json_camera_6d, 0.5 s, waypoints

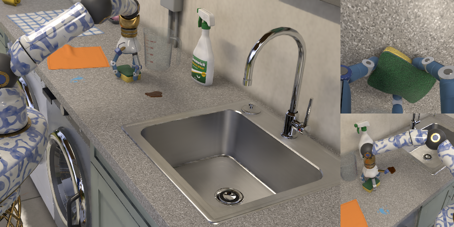R -156 -152 1984, -4 89 45, -63 -38 68, 60, tips 0 -40 147, 32 18 147, -32 19 147. Camera 1697, 5 -89 -45
{"arm": {"position": [-0.156, -0.152, 1.984], "rotation": [-0.778, 0.253, -0.576, -0.627, -0.376, 0.682], "gripper": 0.060, "thumb": [0.000, -0.040, 0.147], "index": [0.032, 0.018, 0.147], "middle": [-0.032, 0.019, 0.147]}}

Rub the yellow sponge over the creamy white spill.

{"arm": {"position": [-0.131, -0.156, 1.948], "rotation": [-0.778, 0.251, -0.576, -0.627, -0.374, 0.683], "gripper": 0.045, "thumb": [0.000, -0.038, 0.146], "index": [0.027, 0.015, 0.146], "middle": [-0.027, 0.015, 0.146]}}
